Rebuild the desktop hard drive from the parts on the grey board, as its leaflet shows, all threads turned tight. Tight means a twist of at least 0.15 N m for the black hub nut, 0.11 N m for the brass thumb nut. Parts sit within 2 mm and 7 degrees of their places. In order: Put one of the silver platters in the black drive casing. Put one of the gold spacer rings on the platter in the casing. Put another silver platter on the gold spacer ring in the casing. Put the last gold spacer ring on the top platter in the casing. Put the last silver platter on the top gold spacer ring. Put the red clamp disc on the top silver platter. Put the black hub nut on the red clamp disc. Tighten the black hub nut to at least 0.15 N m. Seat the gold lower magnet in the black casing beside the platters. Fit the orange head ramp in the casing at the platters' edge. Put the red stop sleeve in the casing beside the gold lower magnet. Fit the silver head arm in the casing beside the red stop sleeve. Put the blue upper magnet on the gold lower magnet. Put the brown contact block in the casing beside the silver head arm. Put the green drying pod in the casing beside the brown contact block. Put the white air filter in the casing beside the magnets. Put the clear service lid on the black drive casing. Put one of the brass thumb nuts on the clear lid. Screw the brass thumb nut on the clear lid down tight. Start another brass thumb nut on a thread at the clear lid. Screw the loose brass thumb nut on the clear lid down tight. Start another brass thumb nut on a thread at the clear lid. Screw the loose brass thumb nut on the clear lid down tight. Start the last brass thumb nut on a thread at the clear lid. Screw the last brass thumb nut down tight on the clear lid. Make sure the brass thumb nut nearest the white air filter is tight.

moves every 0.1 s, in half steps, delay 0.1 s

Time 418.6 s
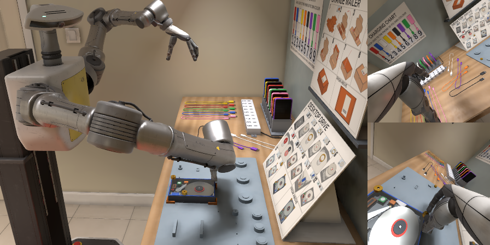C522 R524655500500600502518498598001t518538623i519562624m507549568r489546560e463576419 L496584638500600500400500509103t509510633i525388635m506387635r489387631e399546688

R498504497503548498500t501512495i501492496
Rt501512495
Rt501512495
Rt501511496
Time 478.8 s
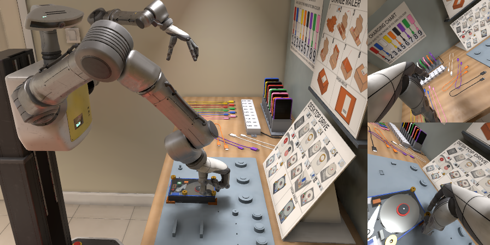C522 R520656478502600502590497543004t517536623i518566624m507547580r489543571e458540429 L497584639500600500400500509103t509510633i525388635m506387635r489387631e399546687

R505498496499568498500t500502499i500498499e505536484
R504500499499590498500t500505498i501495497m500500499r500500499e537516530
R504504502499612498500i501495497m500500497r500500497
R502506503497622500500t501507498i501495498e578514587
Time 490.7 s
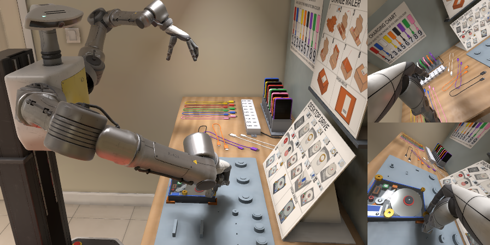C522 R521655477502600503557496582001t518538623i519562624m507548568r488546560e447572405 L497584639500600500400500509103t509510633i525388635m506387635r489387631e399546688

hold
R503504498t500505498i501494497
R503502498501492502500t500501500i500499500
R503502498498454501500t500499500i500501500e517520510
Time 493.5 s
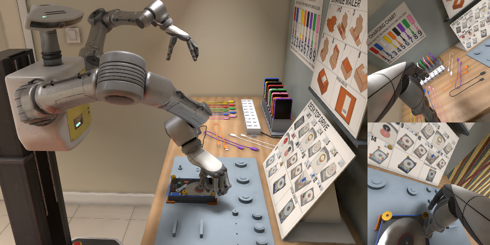C522 R521655476502600497580496440012t516531623i518571624m506546580r489544571e467553431 L497584638500600500400500509103t509510633i525388635m506387635r489387631e399547688

R503500500504384499500e439478446
R504500499504404499500e461472474
R506502501504424499500e487460510
R506504505504434499500e515436556
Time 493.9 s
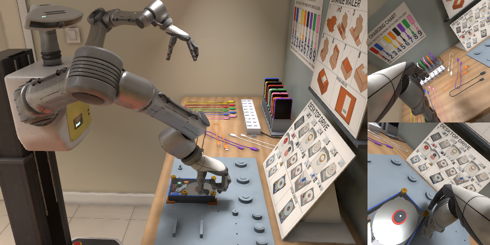C522 R520655476502600499599498514012t516531623i518571624m506546580r489544571e456549420 L496584638500600500400500509103t509510633i525388635m506387635r489387631e399546688

R510502503504444499500e534420602
R509496498503468498500e528436584
Re512472539
hold
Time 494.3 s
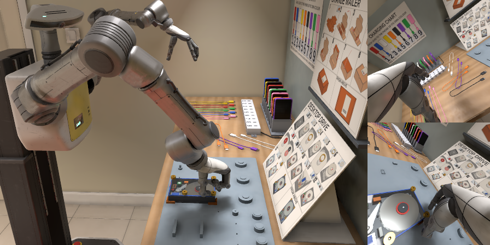C522 R521655477503600501587497549012t516531623i518571624m506546580r489544571e460536435 L497584639500600500400500509103t509510633i525388635m506387635r489387631e399546688

hold
hold
R505502496
R506502498
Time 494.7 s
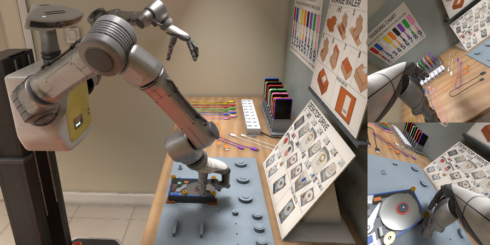C522 R521655477503600502587496549012t516531623i518571624m506546580r489544571e461535436 L497584638500600500400500509103t509510633i525388635m506387635r489387631e399546688

hold
hold
hold
R502504496t500503500i500497500
R502506496500504500500t501506500i501495500
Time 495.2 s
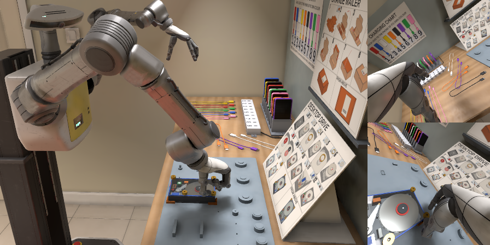C522 R521655477503600502587496549012t516531623i518571624m506546580r489544571e461535436 L497584638500600500400500509103t509510633i525388635m506387635r489387631e399546688

R501506502501526502500i501495500e472546426
R502502499501550502500t501506500i501495500e467564412
R508494494500566497500t501506500i500497500
R505496496499580498500t501506500i499500500e508540484
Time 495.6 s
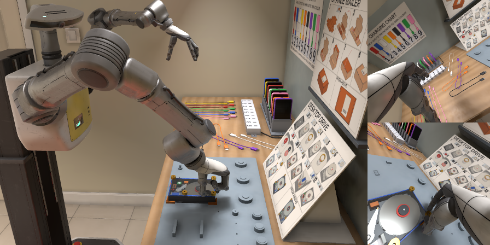C522 R520656477502600502594498533004t517537623i519567624m506546580r489544571e457543425 L497584638500600500400500509103t509510633i525388635m506387635r489387631e399546688

R503498500499600498500t500503499i500497499e543516538
R504500505499612498500t501504497i501494497m500501498r500500498
R505502506497616500500t500504497m500500497r500500497e575512586
R505504504497616500500m500500496r500500497e574516595
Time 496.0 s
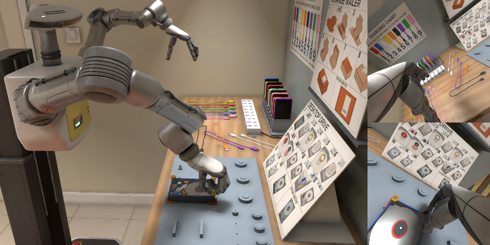C522 R520655476503600500595497468001t518538623i519564623m506547580r489544571e462550426 L496584638500600500400500509103t509510633i525388635m506387635r489387631e399546688

R504504502497616500500t501507498i501496499m500500497r500500497
R504504502497616500500t501509498m500500497r500500497
R504504502498618501500t501510497i500496499m500500497r500500497
R507506502498616501500t501511496m500500497r500501497
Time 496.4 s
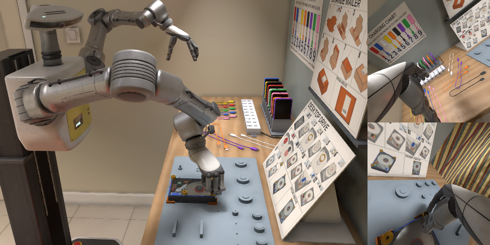C522 R520655476502600497541497409001t517537623i520561623m507547575r489544567e474555441 L496584639500600500400500509103t509510633i525388635m506387635r489387631e399547688

R507506500498616501500t501511496i500496498m500500497r500501497
R506504498498616501500t501512496i501496498m500500497e527546540
R506504498500616500500t501512496m500500497r500501498
R505504496500618500500t501511496m500501497r500501498
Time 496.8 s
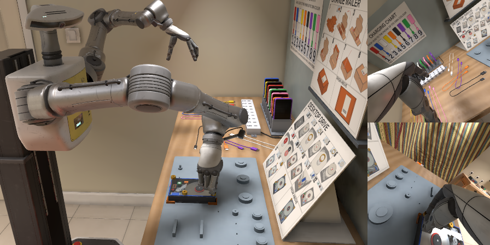C522 R520655478498600496462496408000t518539623i520556620m507547571r489545563e481566449 L497584639500600500400500509103t509510633i525388635m506387635r489387631e399547688

R504504495500616500500t501510496
R502504493501578502500t501510496m500501498r500501498
R501504494501534502500t501510496m500501499
Rt501510496
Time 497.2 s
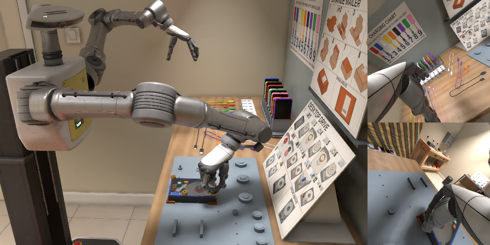C522 R521655478496600498410496457000t518540623i521555620m507548568r489546561e482576448 L497584638500600500400500509103t509510633i525388635m506387635r489387631e399546688

Rt501510496
R500502497t501511496
Rt501510496
Rt501510496
Rt501510496 L502500496
Rt501510496
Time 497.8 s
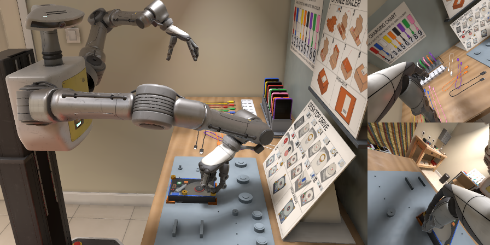C522 R521655478496600499408495460000t518540623i521555620m507549568r489546560e482576448 L497584639500600500400500509103t509510633i525388635m506387635r489387631e399546688

Rt501510496
R500500497t500505497i499504501m500500502r500499503
Rt499496499i498512503m500499508r500497507
Rt498491500i497516504m500500508r500497508
R503500498t498490500m500499505r500498507
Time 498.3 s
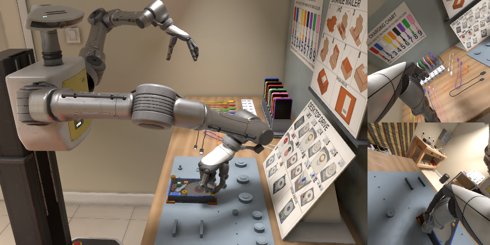C522 R520655477496600498408495460000t518538622i519562622m507548573r489544565e482576448 L497584638500600500400500509103t509510633i525388635m506387635r489387631e399546688

Rt499493500m500500502r500500505
Rm500500502
R503504500m500500502
Rm500500502
